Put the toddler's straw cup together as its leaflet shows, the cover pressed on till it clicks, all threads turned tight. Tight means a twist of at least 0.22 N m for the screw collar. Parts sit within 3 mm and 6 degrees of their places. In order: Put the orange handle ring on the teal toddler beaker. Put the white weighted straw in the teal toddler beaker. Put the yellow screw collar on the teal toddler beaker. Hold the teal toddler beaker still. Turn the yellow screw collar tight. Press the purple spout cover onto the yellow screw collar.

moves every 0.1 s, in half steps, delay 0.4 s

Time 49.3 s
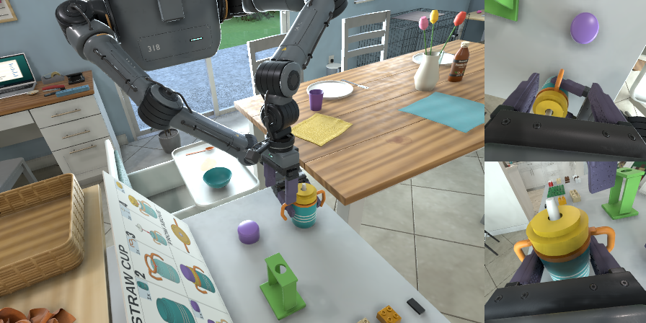C533 R530644407537529412408500462070e439575441 L510629406496599489443507582082e549525469

L483540497499484504500
L496532499
L500518500
L502506500498500500500
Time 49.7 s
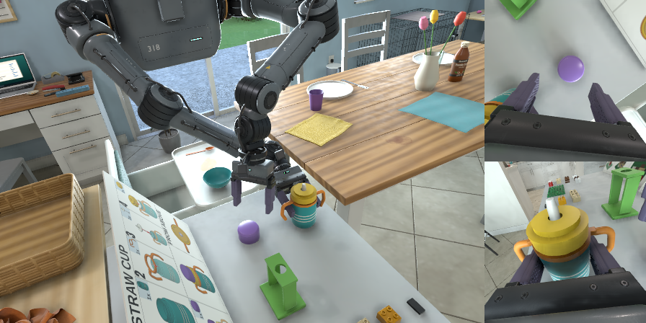C533 R530644407537529412408500461070e439575441 L493636402492597477408501539082e546538467

hold
L500500500
hold
hold
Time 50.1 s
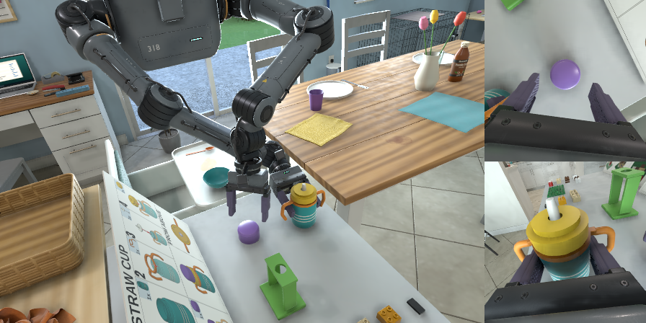C533 R530644407537529412408500461070e439575441 L491642402492597476405500532082e543543466

L500504498
L499512496
L497526495
L496542491500502500500
L496548489
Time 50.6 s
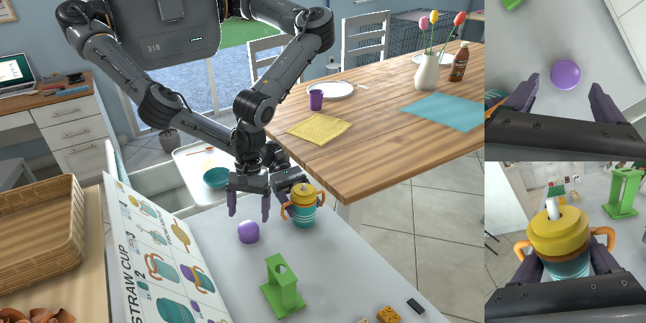C533 R530645407537529412408500461070e439575441 L491643402491596475405500532082e544543467

L496546489500502500500
L496532491
L499516496
L500506498
